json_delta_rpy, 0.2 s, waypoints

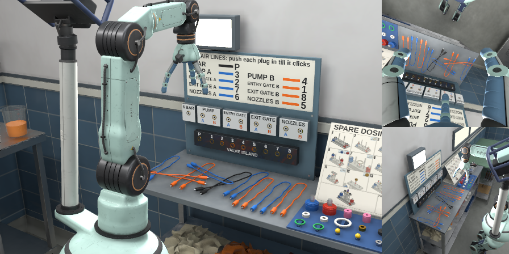R 335 86 1307, 0 0 -100, 0 100 0, 142, tips 0 -82 147, 71 41 147, -71 41 147. Base. Camera -728 -995 1677, 67 67 -32, 70 -71 -3

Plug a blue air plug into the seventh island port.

{"arm": {"position": {"x": 0.0, "y": 0.0, "z": -15.5}}, "base": {"forward": 0.2, "left": 0.1, "turn_left": 0.0}}
